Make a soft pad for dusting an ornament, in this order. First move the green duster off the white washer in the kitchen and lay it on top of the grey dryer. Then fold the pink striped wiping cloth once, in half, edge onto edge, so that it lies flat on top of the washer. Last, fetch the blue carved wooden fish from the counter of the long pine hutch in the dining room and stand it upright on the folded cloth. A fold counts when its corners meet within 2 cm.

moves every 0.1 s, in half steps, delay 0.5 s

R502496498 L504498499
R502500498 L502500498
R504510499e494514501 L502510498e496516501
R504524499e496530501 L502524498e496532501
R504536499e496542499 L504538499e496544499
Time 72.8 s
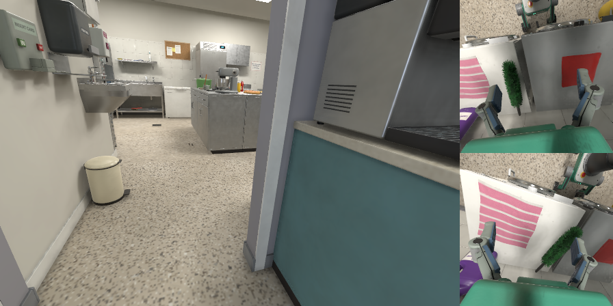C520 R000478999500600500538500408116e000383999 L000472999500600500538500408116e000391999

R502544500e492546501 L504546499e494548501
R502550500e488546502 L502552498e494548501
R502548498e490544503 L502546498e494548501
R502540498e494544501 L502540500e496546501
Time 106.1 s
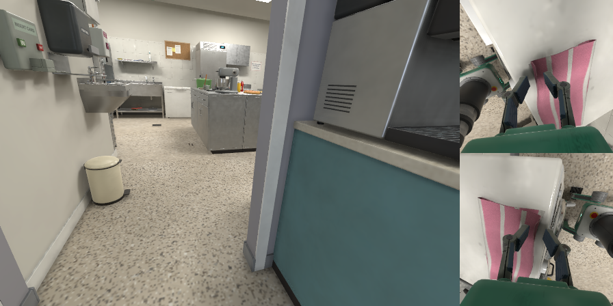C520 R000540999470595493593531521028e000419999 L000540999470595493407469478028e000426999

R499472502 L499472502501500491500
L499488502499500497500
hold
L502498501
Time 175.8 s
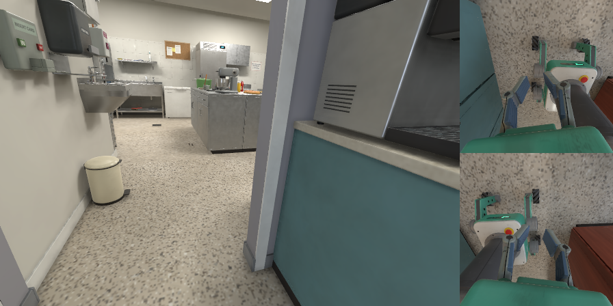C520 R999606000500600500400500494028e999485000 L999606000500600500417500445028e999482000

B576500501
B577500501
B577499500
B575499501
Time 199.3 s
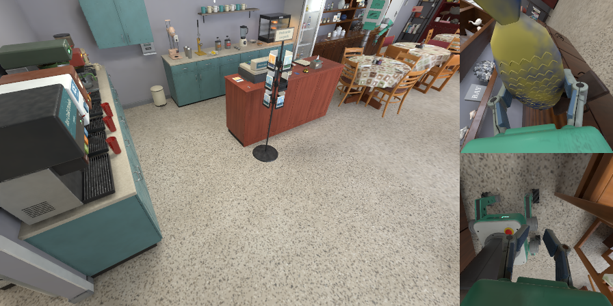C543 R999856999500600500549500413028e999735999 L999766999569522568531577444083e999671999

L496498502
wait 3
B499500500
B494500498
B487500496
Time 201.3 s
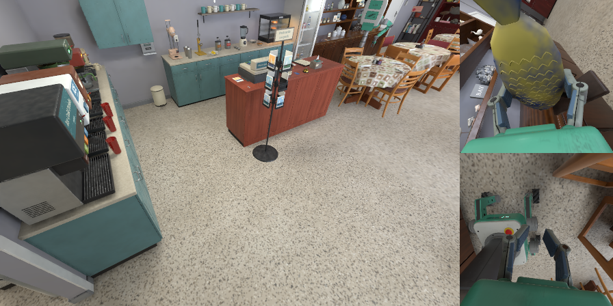C543 R999856999500600500542500409028e999735999 L999766999574523564527577442083e999671999

B425499478
B424499478
B425499478
B426499478
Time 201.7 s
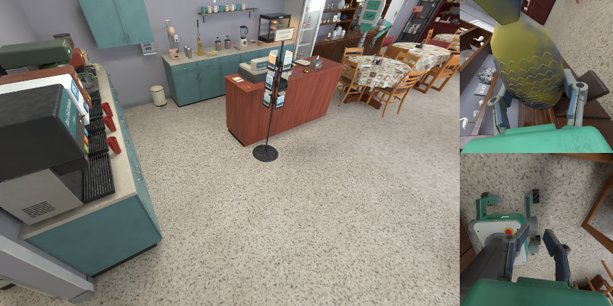C543 R999856999500600500537500407028e999735999 L999766999577522559523577440083e999671999

B429499478
B431499479
B433499480
B437498482
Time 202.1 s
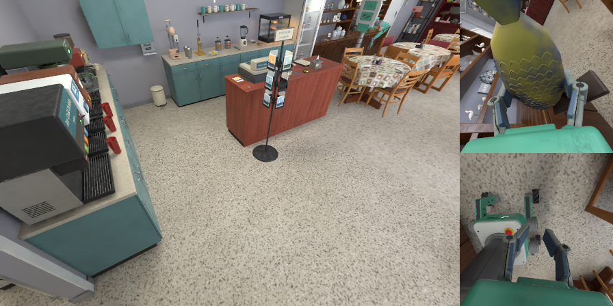C543 R999856999500600500531500405028e999735999 L999766999581522554520577439083e999671999

B441498483
B446499484
B452500485
B457499487
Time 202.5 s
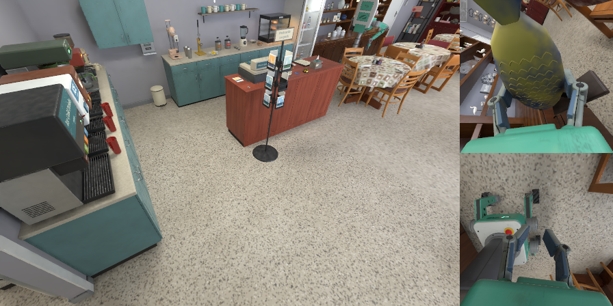C543 R999856999500600500524500403028e999735999 L999766999585522548515577438083e999671999

B463499489
B469499491
B476499493
B483499495
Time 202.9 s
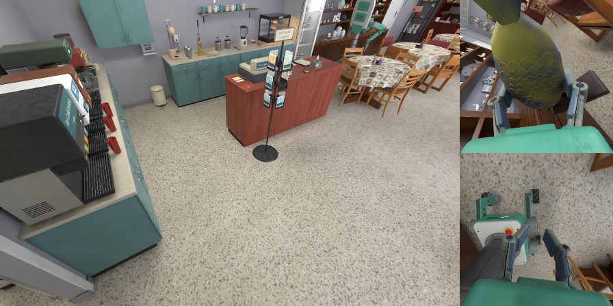C543 R999856999500600500520500402028e999735999 L999766999587522544512577437083e999671999

B490500497
B497500498
B500500495
B500500489
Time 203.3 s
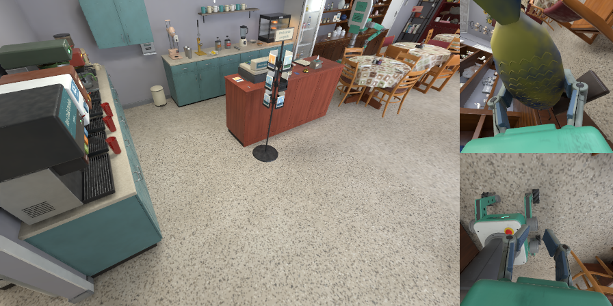C543 R999856999500600500516500401028e999735999 L999766999588522541510577437083e999671999

B500500481
B500499474
B499499467
B498499460
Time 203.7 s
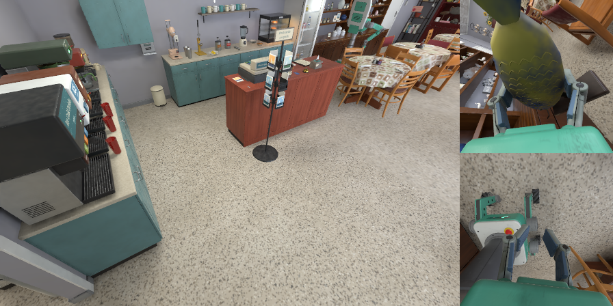C543 R999856999500600500515500401028e999735999 L999766999589522540509577437083e999671999

B498499453
B499498447
B499498441
B498498436
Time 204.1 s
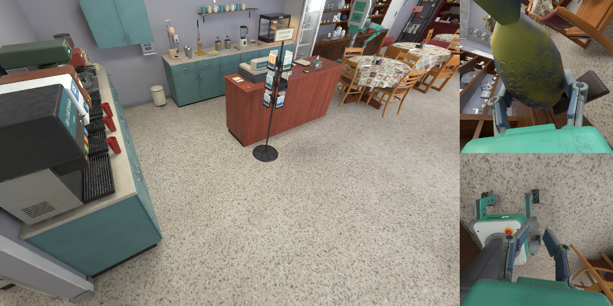C543 R999856999500600500511500401028e999735999 L999766999591522536506577436083e999671999

B498498431
B498498427
B498498422
B497498419
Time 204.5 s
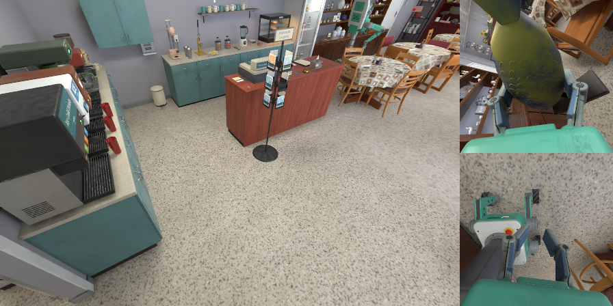C543 R999856999500600500497500400028e999735999 L999766999595522524498577436083e999671999

B497498417
B497498416
B498498413
B498498413
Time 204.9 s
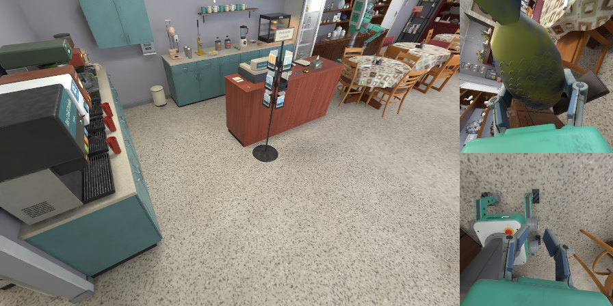C543 R999856999500600500478500403028e999735999 L999766999597522505485577438083e999671999

B498498413
B497498413
B498497415
B498497416
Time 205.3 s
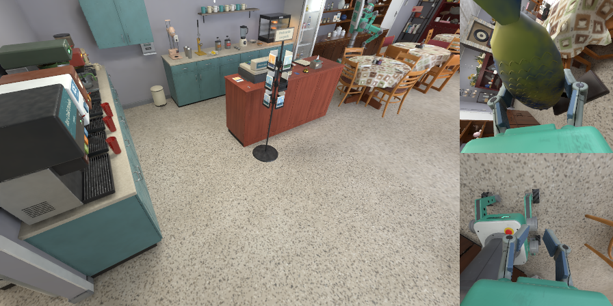C543 R999856999500600500452500412028e999735999 L999766999595522478469577444083e999671999

B498498419
L498498501498502501500 B497498422
L498496504 B498498426
B498498430
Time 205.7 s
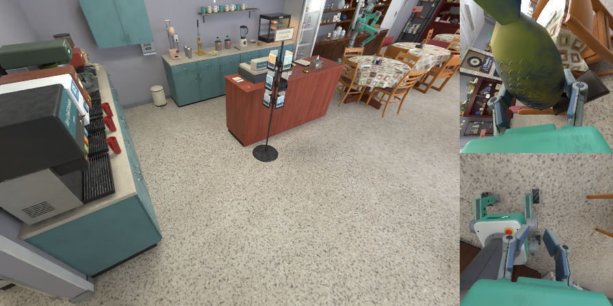C543 R999856999500600500434500425028e999735999 L999766999588523458457577452083e999671999

B498499435
B498499440
B498499446
B499498452
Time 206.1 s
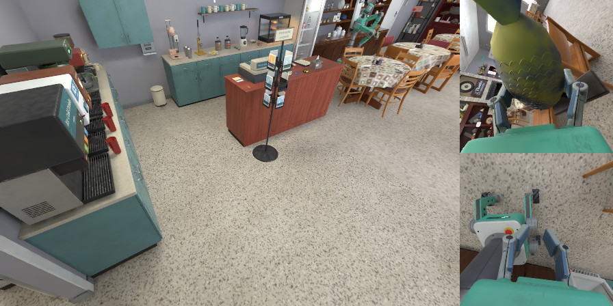C543 R999856999500600500416500445028e999735999 L999766999573523435445576465083e999671999

B499498458
B499499465
B499500473
B500500480
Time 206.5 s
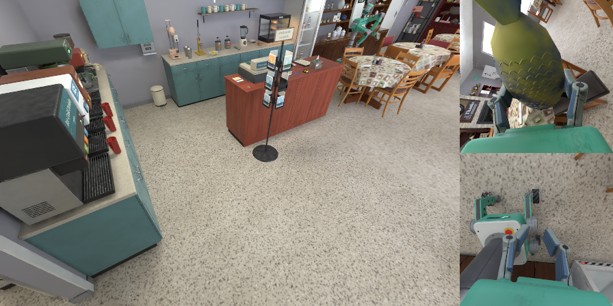C543 R999856999500600500408500460028e999735999 L999766999561523424440576475083e999671999

B500500487
B500500493
B500500496
B500499492
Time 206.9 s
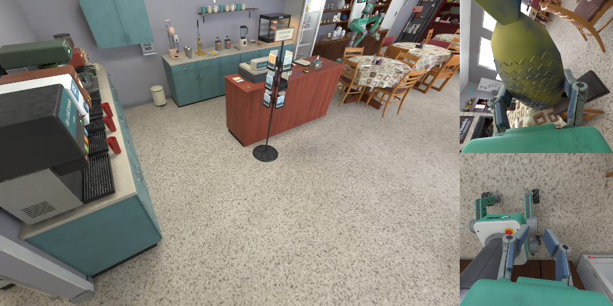C543 R999856999500600500404500472028e999735999 L999766999551523417438576483083e999671999

B500499484
B501499477
B501500470
B501499463
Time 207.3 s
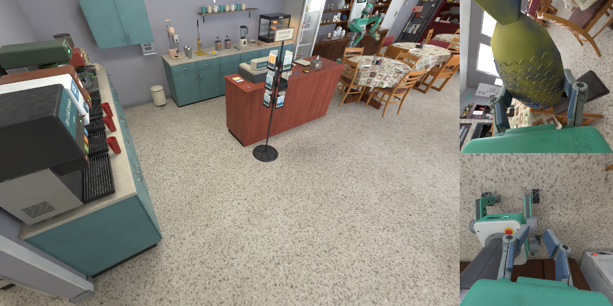C543 R999856999500600500403500476028e999735999 L999766999547523415437576485083e999671999

B501499456
B502499450
B502499444
B502499439
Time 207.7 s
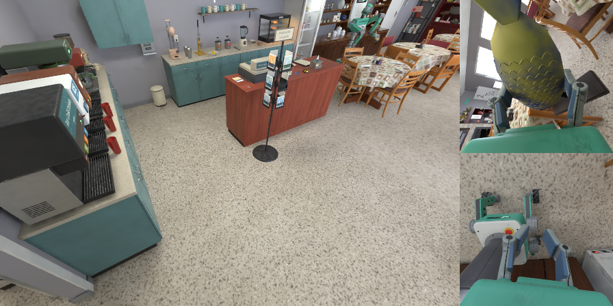C543 R999856999500600500402500480028e999735999 L999766999543523413436576488083e999671999

B502499434
B503499429
B503498425
B503498421
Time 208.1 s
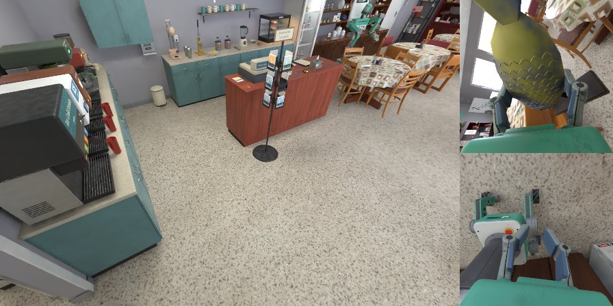C543 R999856999500600500400500494028e999735999 L999766999531523407435576497083e999671999

B502498418
B502499416
B503498415
B503498413
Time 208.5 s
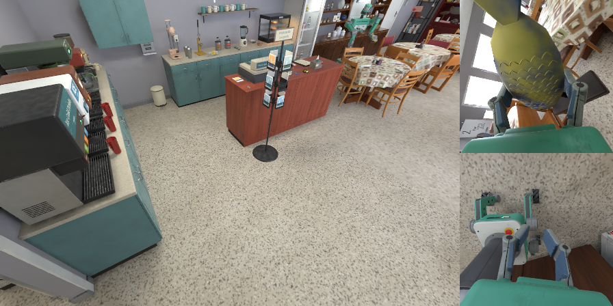C543 R999856999500600500401500514028e999735999 L999766999512523403436576510083e999671999

B503498413
B503499413
B503498413
B502498415
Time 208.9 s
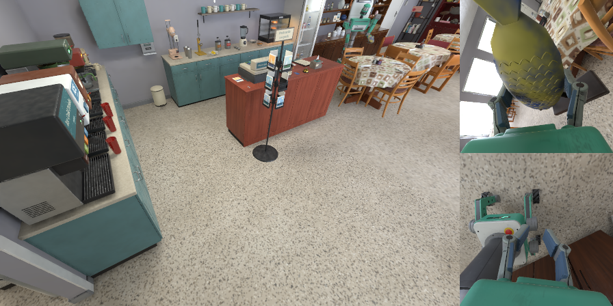C543 R999856999500600500407500537028e999735999 L999766999488523403440576525083e999671999

B502498416
B503499418
B503499422
B503498426
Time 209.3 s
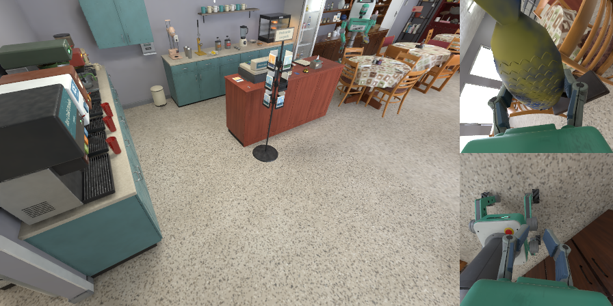C543 R999856999500600500418500557028e999735999 L999766999467523408447576538083e999671999

B502498430
B502499434
B502499439
B502499444
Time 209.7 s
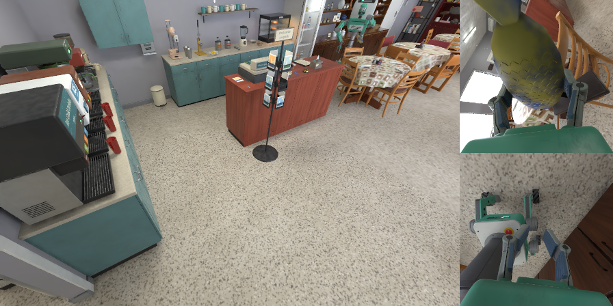C543 R999856999500600500434500575028e999735999 L999766999446523419458576549083e999671999

B502499450
B501499456
B501499463
B501499469
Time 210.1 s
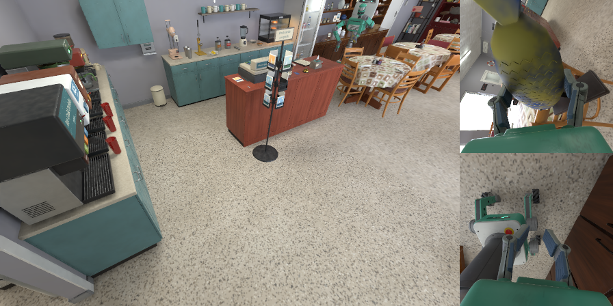C543 R999856999500600500453500589028e999735999 L999766999429523434471576558083e999671999

B501500476
B501500484
B500500491
hold
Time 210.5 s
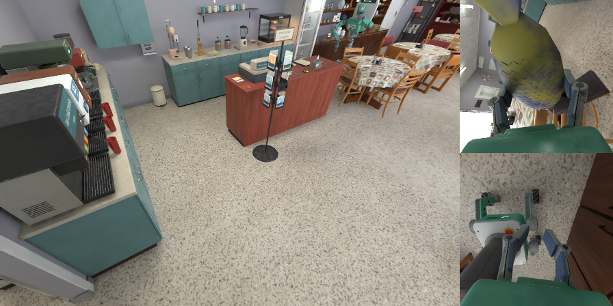C543 R999856999500600500466500594028e999735999 L999766999420523445479576561083e999671999

hold
hold
hold
hold
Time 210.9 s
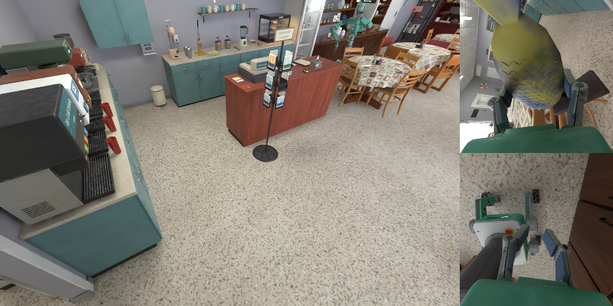C543 R999856999500600500472500596028e999735999 L999766999417523450483576562083e999671999

B503500500
B509500500
B517499500
B525499501
B532499501
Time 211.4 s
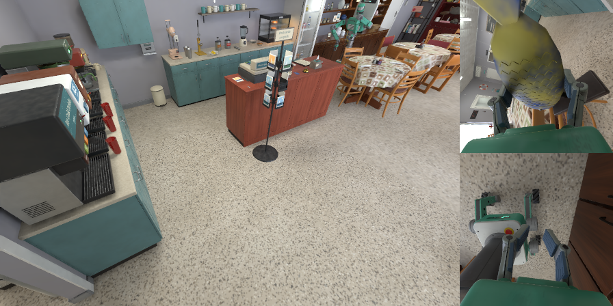C543 R999856999500600500473500596028e999735999 L999766999416523450483576563083e999671999

B539498501
B545498501
B551498501
B556498501
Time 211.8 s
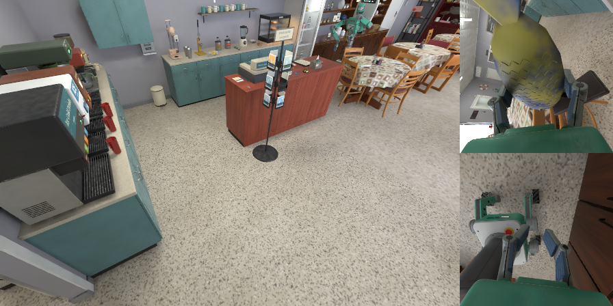C543 R999856999500600500473500596028e999735999 L999766999416522450483576562083e999671999

B561497502
B565497502
B568497502
B571497502
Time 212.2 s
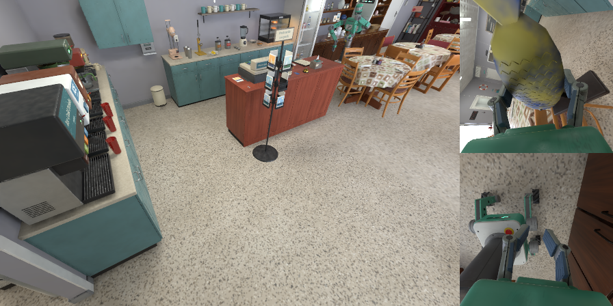C543 R999856999500600500472500596028e999735999 L999766999416522450483576562083e999671999

B574497502
B574497502
B574497502
B574497502
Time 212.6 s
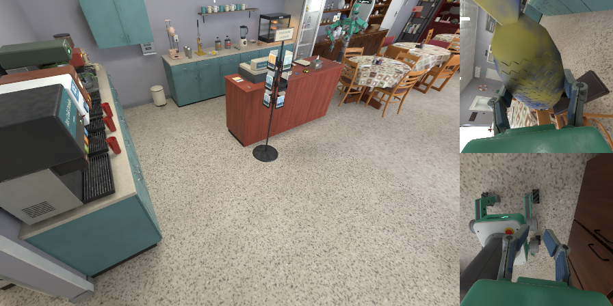C543 R999856999500600500472500596028e999735999 L999766999417523449483576562083e999671999

B574497502
B571497502
B568498502
B565498501
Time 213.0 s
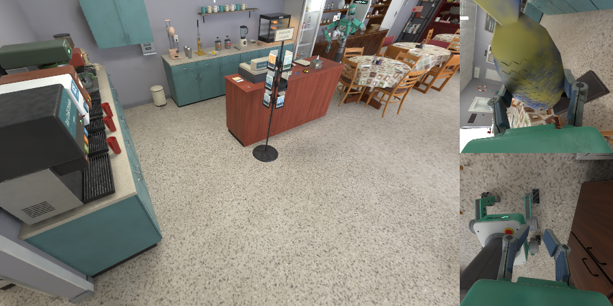C543 R999856999500600500471500596028e999735999 L999766999417523449482576562083e999671999

B562498501
B557497502
B551498502
B545498501
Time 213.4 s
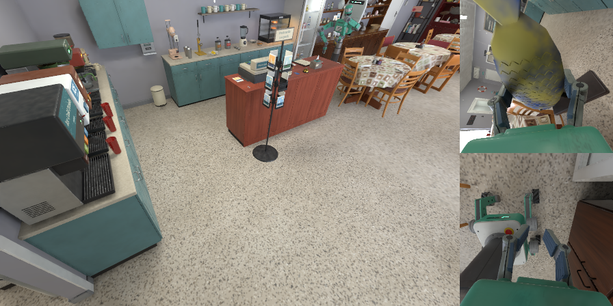C543 R999856999500600500471500596028e999735999 L999766999417523448482576562083e999671999

B538498501
B532498501
B525499501
B518500500
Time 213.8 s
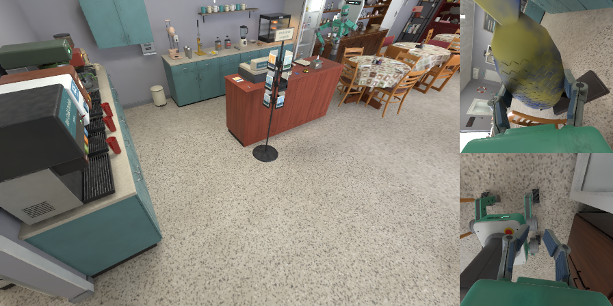C543 R999856999500600500470500596028e992735999 L999766999418523448482576562083e999671999

B510500500
B504500500
B505500500
B511500500
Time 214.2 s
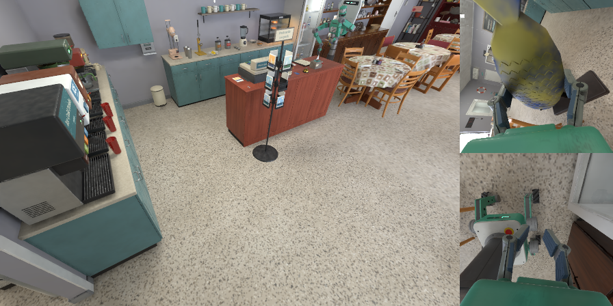C543 R999856999500600500470500595028e977735999 L999766999418523448482576562083e999671999

B518500500
B525500499
B532501499
B539501500
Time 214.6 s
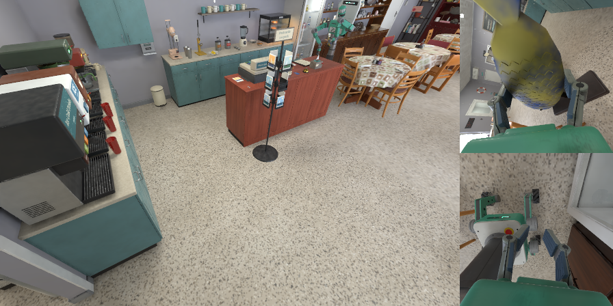C543 R999856999500600500470500595028e973735999 L999766999418523448482576562083e999671999

B544501500
B550501499
B554501499
B559501499
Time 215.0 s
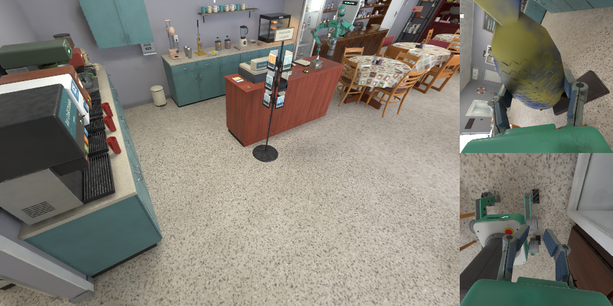C543 R999856999500600500470500595028e964735999 L999766999418522448482576562083e999671999

B563501499
B567501499
B570501499
B573501499
